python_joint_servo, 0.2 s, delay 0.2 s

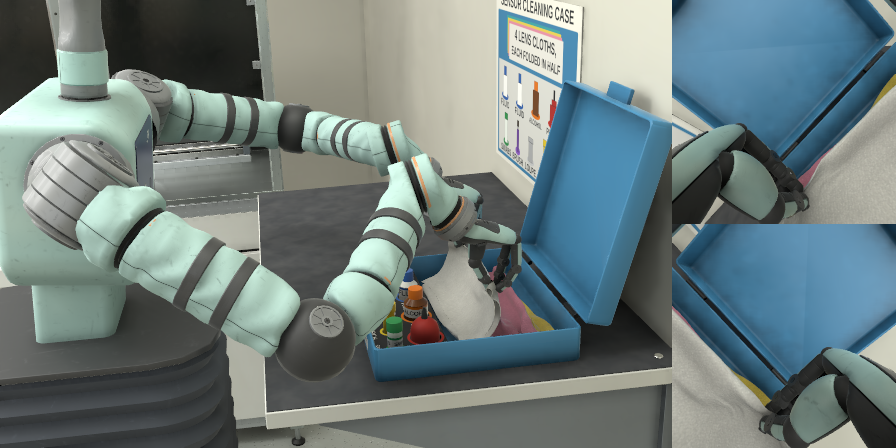R joints 54 29 -38 99 51 -103 85, 586 -96 101, 15 0 -99, 99 -1 15, 0, tips 13 22 104, 17 32 102, 4 33 102. L joints 69 40 -60 98 59 -93 98, 587 86 100, 15 0 -99, -99 1 -15, 0, tips 13 -21 104, 16 -29 100, 4 -31 102. Torso joints 258. Base. Camera 267 -1128 591, 8 94 -34, 99 -11 -7
right.servo_j([0.950, 0.508, -0.661, 1.722, 0.883, -1.806, 1.482])
right.gripper.move(0.000)
right.move_thumb(0.013, 0.022, 0.104)
right.move_index(0.017, 0.032, 0.102)
right.move_middle(0.004, 0.033, 0.102)
left.servo_j([1.211, 0.700, -1.052, 1.712, 1.026, -1.617, 1.713])
left.gripper.move(0.000)
left.move_thumb(0.013, -0.021, 0.104)
left.move_index(0.016, -0.029, 0.100)
left.move_middle(0.004, -0.031, 0.102)
torso.move(0.258)
base.move(0.000, 0.000, 0.000)

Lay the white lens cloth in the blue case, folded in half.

right.servo_j([0.945, 0.501, -0.700, 1.645, 0.767, -1.658, 1.435])
right.move_thumb(0.015, 0.039, 0.099)
right.move_index(0.015, 0.025, 0.097)
right.move_middle(0.005, 0.031, 0.101)
left.servo_j([1.187, 0.667, -1.074, 1.635, 0.898, -1.515, 1.679])
left.gripper.move(0.001)
left.move_thumb(0.015, -0.036, 0.100)
left.move_index(0.016, -0.025, 0.097)
left.move_middle(0.004, -0.030, 0.102)
